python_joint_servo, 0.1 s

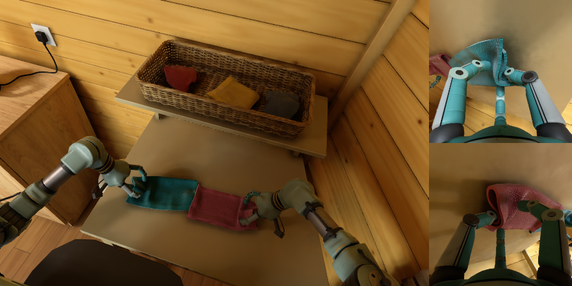R joints 67 51 -87 85 119 -72 -45, 507 -251 34, -1 42 -91, -3 91 42, 44, tips 0 -8 147, 35 20 146, -35 21 147. L joints 26 32 -25 106 97 -112 -3, 467 163 36, 12 -46 -88, -21 86 -47, 33, tips 0 8 147, 23 -14 147, -34 -20 147. Torso joints 348. Base. Camera 118 -174 874, 60 13 -79, 29 -95 7
right.servo_j([1.172, 0.888, -1.523, 1.490, 2.086, -1.259, -0.779])
right.gripper.move(0.044)
right.move_thumb(0.000, -0.008, 0.147)
right.move_index(0.035, 0.020, 0.146)
right.move_middle(-0.035, 0.021, 0.147)
left.servo_j([0.449, 0.550, -0.440, 1.851, 1.693, -1.955, -0.052])
left.gripper.move(0.033)
left.move_thumb(0.000, 0.008, 0.147)
left.move_index(0.023, -0.014, 0.147)
left.move_middle(-0.034, -0.020, 0.147)
torso.move(0.348)
base.move(0.000, 0.000, 0.000)

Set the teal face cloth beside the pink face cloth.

right.servo_j([1.190, 0.895, -1.523, 1.509, 2.093, -1.274, -0.758])
right.gripper.move(0.045)
right.move_index(0.036, 0.021, 0.147)
right.move_middle(-0.036, 0.021, 0.147)
left.servo_j([0.468, 0.560, -0.455, 1.868, 1.714, -1.965, -0.018])
